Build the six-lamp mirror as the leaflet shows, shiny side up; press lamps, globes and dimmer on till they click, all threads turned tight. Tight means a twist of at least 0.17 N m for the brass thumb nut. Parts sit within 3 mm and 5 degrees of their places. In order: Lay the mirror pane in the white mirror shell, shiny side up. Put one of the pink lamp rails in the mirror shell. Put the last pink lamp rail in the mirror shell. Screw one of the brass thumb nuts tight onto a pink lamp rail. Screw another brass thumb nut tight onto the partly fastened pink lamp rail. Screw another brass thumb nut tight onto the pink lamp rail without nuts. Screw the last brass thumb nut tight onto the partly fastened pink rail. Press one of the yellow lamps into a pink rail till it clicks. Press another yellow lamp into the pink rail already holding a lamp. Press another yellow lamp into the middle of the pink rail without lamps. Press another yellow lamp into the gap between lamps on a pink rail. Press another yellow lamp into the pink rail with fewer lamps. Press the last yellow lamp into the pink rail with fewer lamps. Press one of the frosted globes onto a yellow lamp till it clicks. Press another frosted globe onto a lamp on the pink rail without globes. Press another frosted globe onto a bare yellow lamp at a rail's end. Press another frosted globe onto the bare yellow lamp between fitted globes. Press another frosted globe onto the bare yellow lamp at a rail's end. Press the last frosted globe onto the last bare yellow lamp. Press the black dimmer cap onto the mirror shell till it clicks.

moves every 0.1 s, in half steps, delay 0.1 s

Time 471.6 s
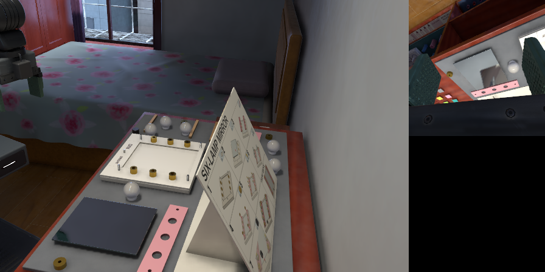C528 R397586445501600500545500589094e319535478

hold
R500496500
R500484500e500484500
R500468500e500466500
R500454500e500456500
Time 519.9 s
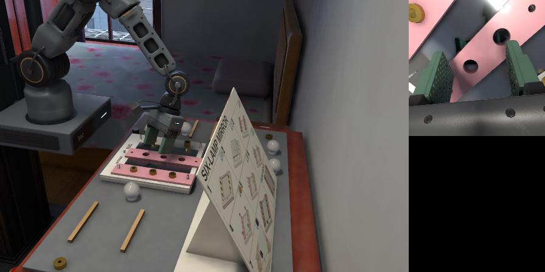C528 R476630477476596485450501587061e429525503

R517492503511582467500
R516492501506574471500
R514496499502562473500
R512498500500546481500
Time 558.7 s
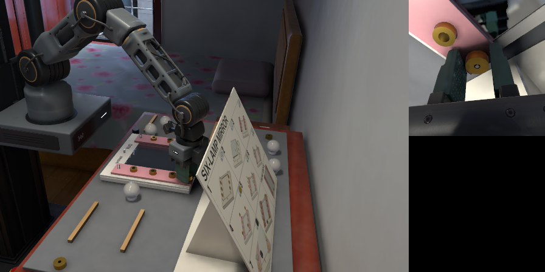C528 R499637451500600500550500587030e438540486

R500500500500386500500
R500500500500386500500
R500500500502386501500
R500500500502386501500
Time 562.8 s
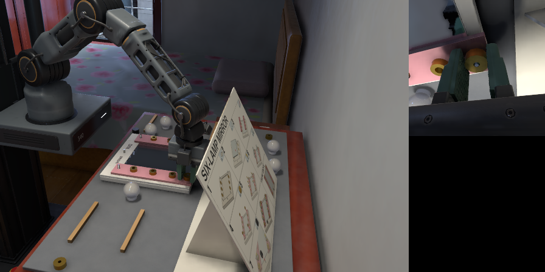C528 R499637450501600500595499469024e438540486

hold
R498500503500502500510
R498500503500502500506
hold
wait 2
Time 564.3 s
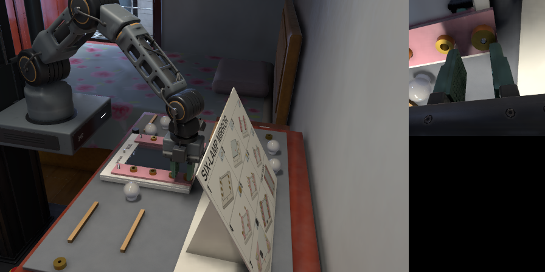C528 R490632441500600500600500493038e432537483

R422498410500438500500
R421498407500436500500
R423500408500436500500
R420500408500436500500
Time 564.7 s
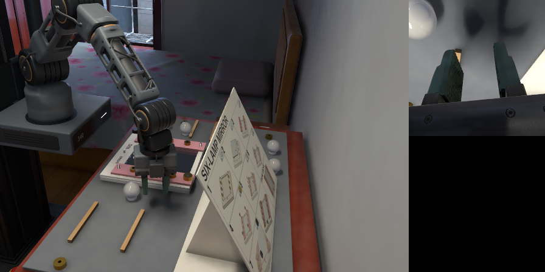C528 R475632424500600500595500532038e425537474

R420500408500436500500
R422502410500436500500
R423502408498436499500
R422500410500436500500
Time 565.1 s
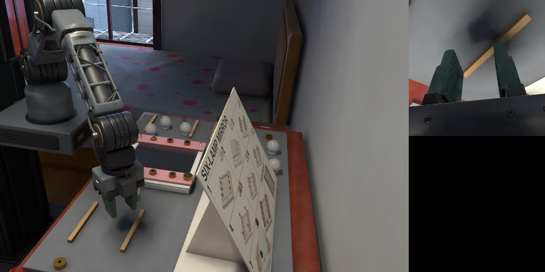C528 R459632404500600501570499572038e417541464

R422500410500436500500
R424504413500440500500
R441508431498452499500
R461508453497466501500
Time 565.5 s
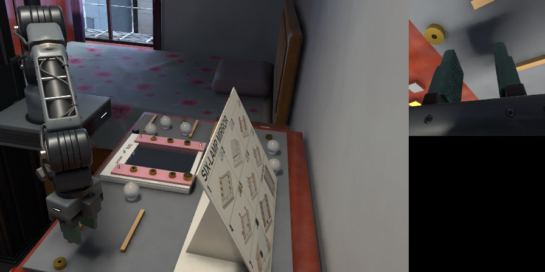C528 R441633384501600501529499596038e411549455

R477508472499478502500
R484506483500486500500
R492502490
R498500496
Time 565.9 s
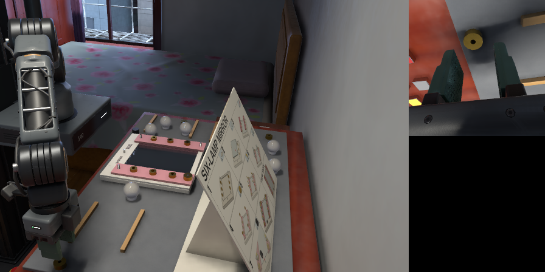C528 R437634379500600500517500599038e409552452

hold
hold
R501518498500460500500
R501536498500424500500
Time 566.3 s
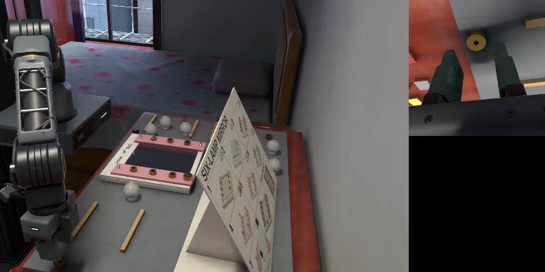C528 R437636379500600500498500600038e409553452

R501544498500426500500
R500538500500450500500
R500528500500474500500
R500518500500492500477
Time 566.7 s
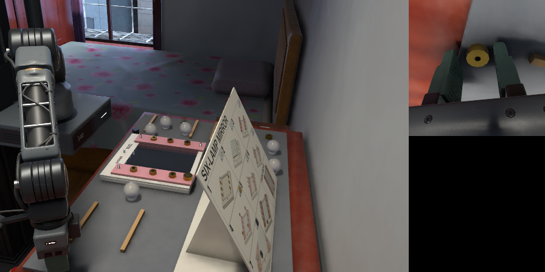C528 R438643379500600500467499594038e410557450

R500508500
hold
hold
hold
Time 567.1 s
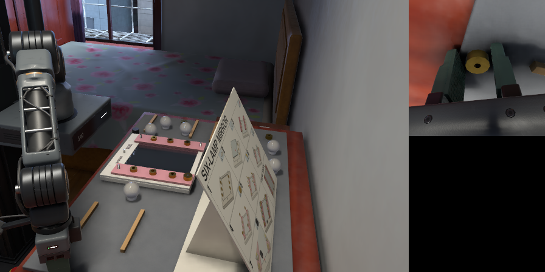C528 R438644379500600500467500595024e410558450

hold
hold
hold
R504482524500484500500
R508464552500466500500
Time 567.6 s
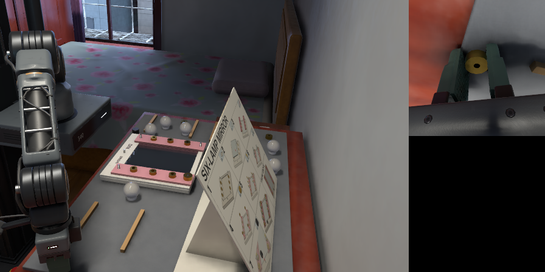C528 R438643381500600500463500593024e410555451

R515460587500450500500
R519470610500438500500
R520474623501432498500
R519474625503432499500
